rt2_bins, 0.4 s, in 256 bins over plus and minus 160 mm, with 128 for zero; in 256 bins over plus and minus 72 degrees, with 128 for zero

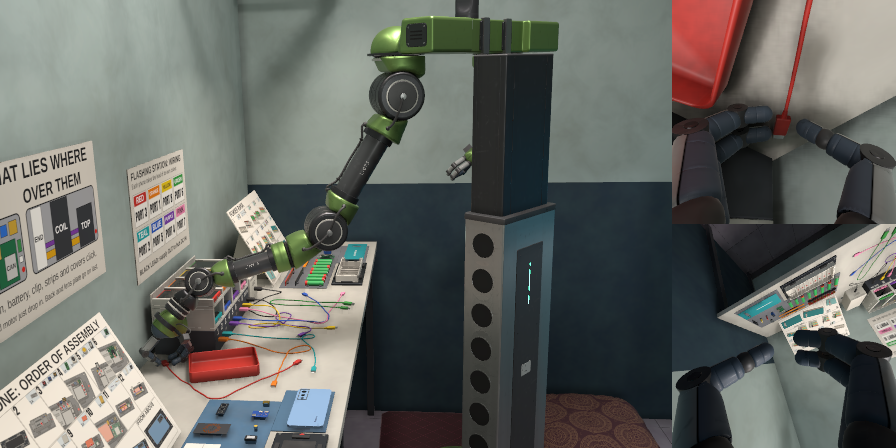R 420 -453 332, 57 46 -68, -40 88 26, 19, tips 0 -19 130, 12 17 131, -12 18 130. L 420 734 4, 21 8 -97, 10 99 10, 23, tips 0 21 129, 12 -20 131, -12 -20 130. Base. Camera -1059 1514 735, 71 -67 -23, -69 -72 -3

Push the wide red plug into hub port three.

0 128 128 128 128 128 128 216 128 128 128 128 128 128 128 128 128 128 128 129 128 128 128 239 128 123 128 128 133 128 128 133 128 128 128 128
